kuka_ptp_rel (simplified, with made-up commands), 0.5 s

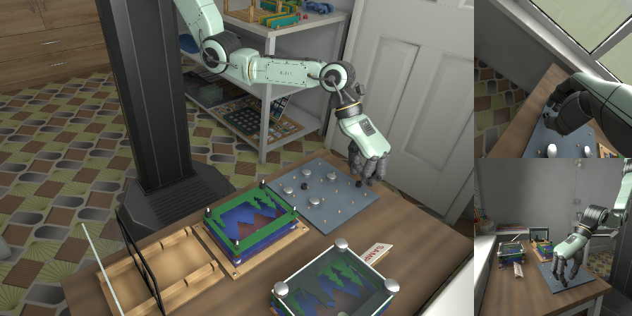R joints -22 28 70 -14 -64 23, 726 239 769, 0 0 -100, 100 3 0, 20, tips 19 37 148, 31 76 150, 8 76 150, -13 49 79. Torso joints 614. Base. Camera 1057 -388 1304, -65 45 -61, 57 82 1

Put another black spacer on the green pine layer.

PTP_REL {A1 0.08, A2 0.15, A3 -3.43, A4 -0.38, A5 3.21, A6 0.83}
GRIP(20.1)
